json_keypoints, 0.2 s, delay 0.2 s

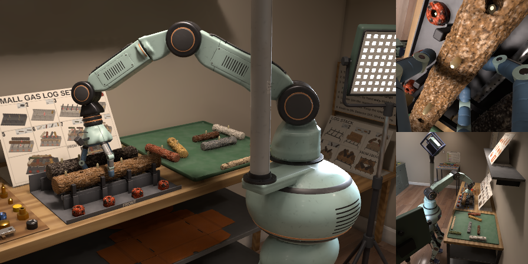R 374 431 71, -31 -3 -95, 95 -1 -31, 62, tips 0 -47 147, 27 21 145, -28 22 145. Base. Camera -848 1095 636, 73 -62 -30, -64 -77 3
{"arm": {"points": [410.9, 434.9, 184.7, 335.1, 431.7, 83.2, 412.9, 430.8, 58.1], "thumb": [0.0, -46.8, 147.1], "index": [26.8, 21.0, 145.4], "middle": [-28.0, 22.2, 145.4]}, "base": [0.0, 0.0, 0.000]}

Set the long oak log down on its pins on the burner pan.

{"arm": {"points": [410.7, 434.9, 184.9, 320.2, 431.8, 88.1, 427.6, 430.5, 53.4], "thumb": [0.0, -50.9, 146.5], "index": [54.0, 28.8, 145.2], "middle": [-45.3, 26.3, 146.6]}}
